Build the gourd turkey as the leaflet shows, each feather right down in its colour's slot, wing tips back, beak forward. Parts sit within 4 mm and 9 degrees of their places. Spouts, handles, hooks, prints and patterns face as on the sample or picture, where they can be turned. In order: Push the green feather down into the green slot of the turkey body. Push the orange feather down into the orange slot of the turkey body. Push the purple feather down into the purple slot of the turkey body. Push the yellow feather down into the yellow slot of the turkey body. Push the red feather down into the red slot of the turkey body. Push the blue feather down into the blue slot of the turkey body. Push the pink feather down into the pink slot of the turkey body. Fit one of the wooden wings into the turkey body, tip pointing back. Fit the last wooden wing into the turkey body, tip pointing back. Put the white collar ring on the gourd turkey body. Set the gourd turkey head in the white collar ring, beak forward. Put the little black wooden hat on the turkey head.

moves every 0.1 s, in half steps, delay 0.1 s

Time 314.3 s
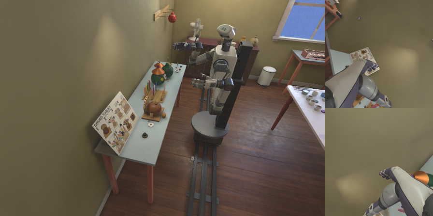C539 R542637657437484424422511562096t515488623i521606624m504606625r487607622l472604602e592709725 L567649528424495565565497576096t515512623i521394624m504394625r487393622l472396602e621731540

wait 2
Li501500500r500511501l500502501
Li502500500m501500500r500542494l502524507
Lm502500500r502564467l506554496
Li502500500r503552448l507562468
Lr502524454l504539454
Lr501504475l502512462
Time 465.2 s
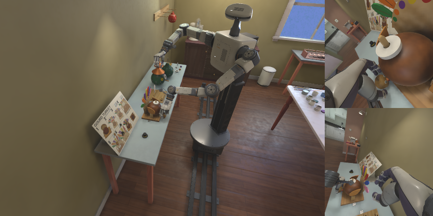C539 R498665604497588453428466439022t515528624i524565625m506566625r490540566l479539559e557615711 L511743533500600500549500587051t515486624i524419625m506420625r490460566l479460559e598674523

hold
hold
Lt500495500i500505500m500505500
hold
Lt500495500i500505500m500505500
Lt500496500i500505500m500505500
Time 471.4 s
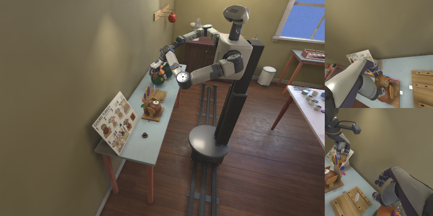C539 R511664646475588461408466482022t515528624i524565625m506566625r490540566l479539559e615615711 L489672577499600500594501535034t515478624i524430625m506430625r490458556l478458551e542647512

L503518476500544500500e510504432
L504520474500544500500
L504520474501544497500
L504520474502544499500e522520443
L502520474500544500500
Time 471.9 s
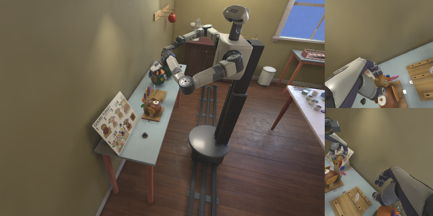C539 R511664646475588461408466482022t515528624i524565625m506566625r490540566l479539559e615615711 L490676571500600500600500500034t515478624i524430625m506430625r490458556l478458551e544647496

L502520474500544500500
L502518474500542500500
L504520474500542500500
L504520474500544500500
L502520474502544499500
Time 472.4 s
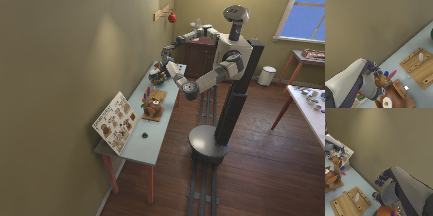C539 R511664646475588461408466482022t515528624i524565625m506566625r490540566l479539559e615615711 L491681565500600500594500465034t515478624i524430625m506430625r490458556l478458551e549650484

L502520474502544499500
L502520474500544500500
L504520474500544500500
L504520474500542500500
L504520474500542500500
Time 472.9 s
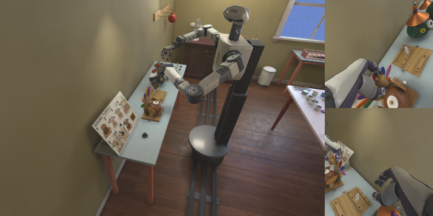C539 R511664646475588461408466482022t515528624i524565625m506566625r490540566l479539559e615615711 L492686559500600500575500434034t515478624i524430625m506430625r490458556l478458551e554649474

L502520474500544500500
L502522474500544500500
L502520474500544500500
L504520474500544500500
L504520474500544500500t500489498i499506499m500505499r499499499
